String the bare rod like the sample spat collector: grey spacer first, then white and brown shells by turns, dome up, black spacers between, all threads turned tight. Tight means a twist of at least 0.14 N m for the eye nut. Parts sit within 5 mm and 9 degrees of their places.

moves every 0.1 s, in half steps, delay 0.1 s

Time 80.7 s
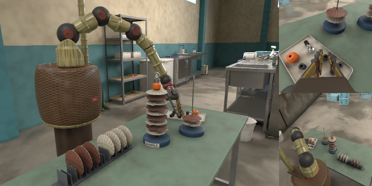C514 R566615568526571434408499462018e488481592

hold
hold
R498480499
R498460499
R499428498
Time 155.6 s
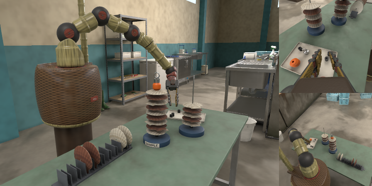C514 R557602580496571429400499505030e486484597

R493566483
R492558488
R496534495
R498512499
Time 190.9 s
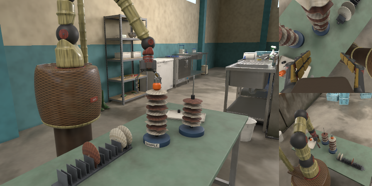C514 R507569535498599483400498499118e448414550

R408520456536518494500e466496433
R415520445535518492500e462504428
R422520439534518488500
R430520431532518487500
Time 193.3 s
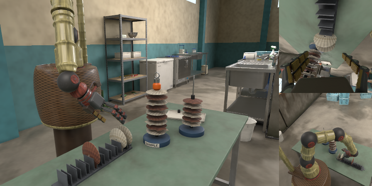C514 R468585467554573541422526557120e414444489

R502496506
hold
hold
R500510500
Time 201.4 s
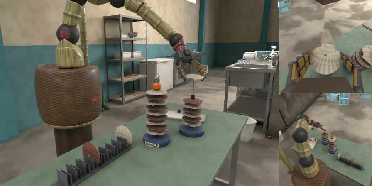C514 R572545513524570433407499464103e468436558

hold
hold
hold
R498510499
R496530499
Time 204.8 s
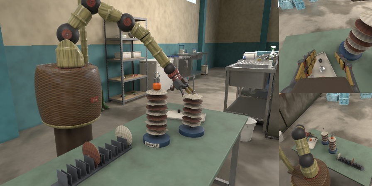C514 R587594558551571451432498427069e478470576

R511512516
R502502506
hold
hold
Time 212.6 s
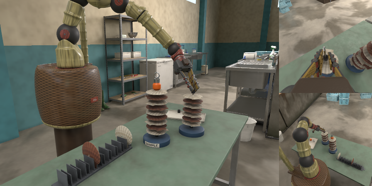C514 R571559513527571434407502464018e470443558

hold
hold
hold
hold
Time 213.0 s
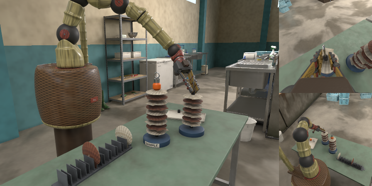C514 R571560513527571435407502464026e470444558

hold
hold
R491488511
R483480528
R472464554
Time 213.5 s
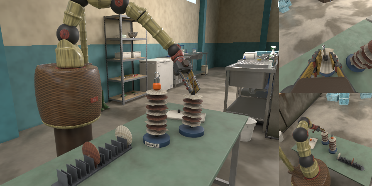C514 R571560514527571435407502464030e470444558

R458456571502502499540
R434464567507506502540
R411484551512512507540
R394500531519518509540
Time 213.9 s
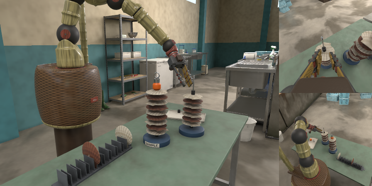C514 R563553527526572436406503465030e463436563

R387512518522520510540
R382516509524522510540
R380518504526522509540
R379518500528520509540
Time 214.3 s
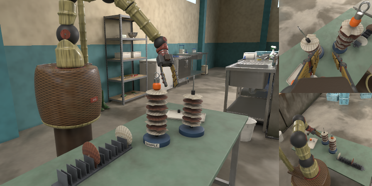C514 R541555531514581444403501477057e454428563

R379518493528520509540
R381520485529520508540
R384522475531520506537
R389522468532520503500
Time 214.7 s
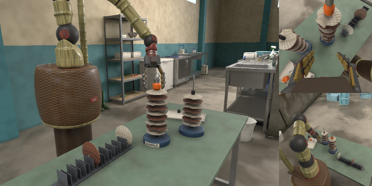C514 R514560529503592462400499492097e441418556

R391522461532520501500
R394522452531518499500
R398522444531516499500
R404522436532516497500
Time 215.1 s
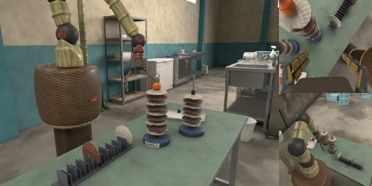C514 R495565522499598480400500502120e434414549

R411522430531518493500
R416522425529518492500
R421520421529516492500
R426520417528514490500
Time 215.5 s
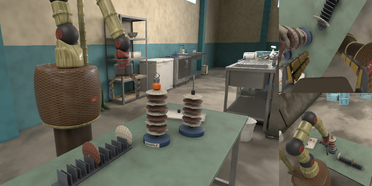C514 R475571506503600505401502516120e427413531

R433522411527514486500
R438522408525514484500
R443520404523516485500
R449520402523516485500
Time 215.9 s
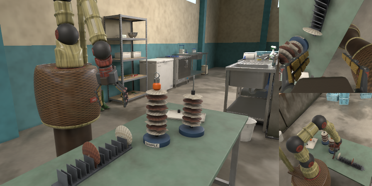C514 R464575490513597522404507526120e422419518

R454520399522516483500
R458518398519516480500
R460518397517516480500
R464516396515516479500
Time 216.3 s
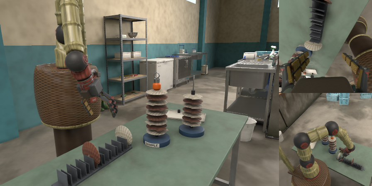C514 R454579468528589536409514538120e415430498

R468518397513518480500
R470516398511518480500
R472514404511516480500
R481510426508512485500
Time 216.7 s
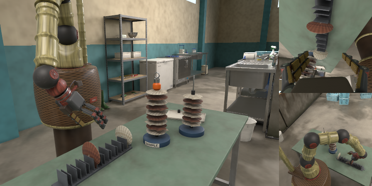C514 R447584444547578542418522552120e403449477

R489506453504510491500
R494500481
Re497520503
hold
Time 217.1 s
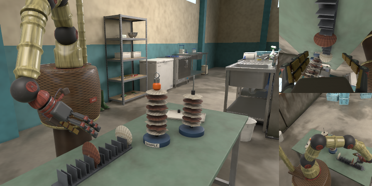C514 R444585435554573542422525557120e401453473

R501496502500500500500
hold
hold
hold
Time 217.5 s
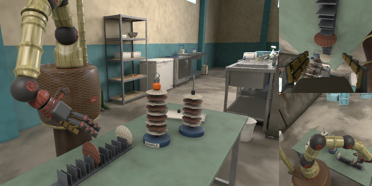C514 R444585435554573541422525557120e400454473

hold
hold
hold
R502498506
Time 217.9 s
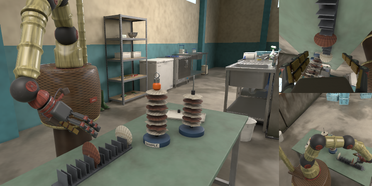C514 R444585435554573541422525557120e400454473

R502498508
hold
hold
hold
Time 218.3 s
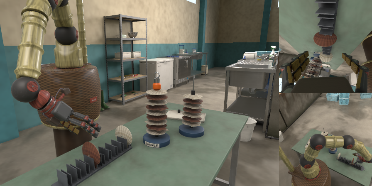C514 R445585435554573541422525557120e401454474

R500508500
R504526499500500500496
R509552495
R514572490
R516580489
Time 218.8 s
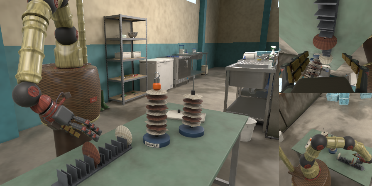C514 R446591435554573542422525557120e401459471

R514574490
R510554493
R505532496
R502512501
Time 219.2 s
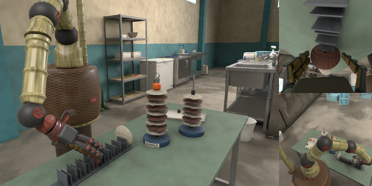C514 R449607432554573542422525557116e404474466

hold
hold
R499496502498502501478
Re500514506
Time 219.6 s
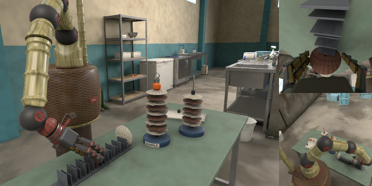C514 R449608432554573542422525557116e404474466

hold
R501496502
hold
hold
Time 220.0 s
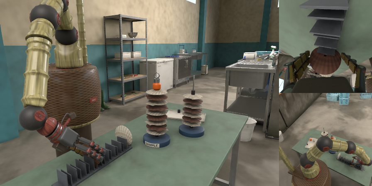C514 R449608432554573541422525557110e404474467

hold
hold
hold
hold
R499480502
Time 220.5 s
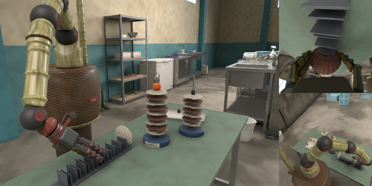C514 R449608432554573541422525558103e404474467

R499460502
R498424501
R499398502
R501380502e499424525
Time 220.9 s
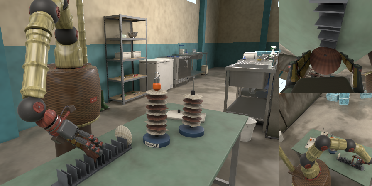C514 R449599432554574540423526558103e403468469

R503378503
R513378502501496502500
R526384503497492505500
R551396504493488512500
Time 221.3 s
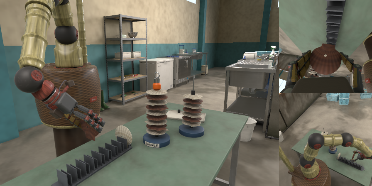C514 R451575432553575540422525557103e403450476

R573408506489484518500
R590424509486482523500
R598432509482480524500
R600440513480480523500
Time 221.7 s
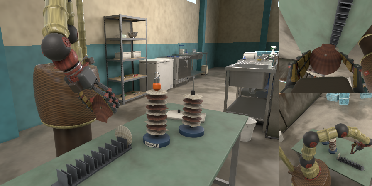C514 R466558433538584538413519546103e413435484

R600440513477482521500
R599442517475482520500e565472546
R601442518472482519500e566478549
R601446525470482517500e565482550
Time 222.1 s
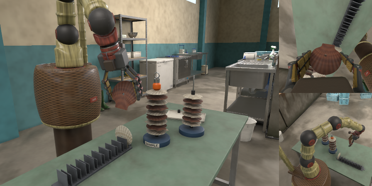C514 R487547435519594527405511531103e427426493

R603446526469482515500e562482549
R603448531467482516500e560486547
R601450533467482514500e558490550
R599454540465482510500e553492553
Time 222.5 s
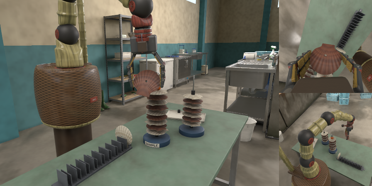C514 R511536442504600503401503515103e441421508

R597456547465482508500e553496553
R593462556464482506500e550498556
R591466563464482504500e546502559
R586474573465480502500
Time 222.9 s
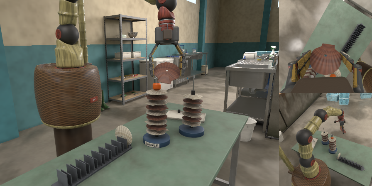C514 R528529451500598482400501504103e448419517

R581480578465480502500
R573488587466478499500
R566496591466478497500
R556504598467478495500
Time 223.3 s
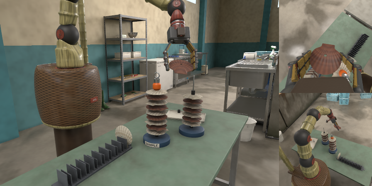C514 R547526470505589455401499488103e454419534

R547510603469478492500
R535518606471476492500
R529526606473476493500
R536526602477480494500
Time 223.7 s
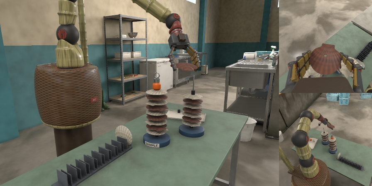C514 R555529489516579440403500474103e454421545

R551522596484484494500
R559518581490490495500
R560512562493494498500
R547504540498496499500
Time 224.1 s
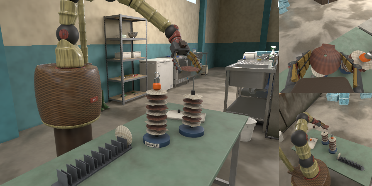C514 R565534508524571434406500465103e458428555

R530498523
R512496511
R504494505
Re511522501
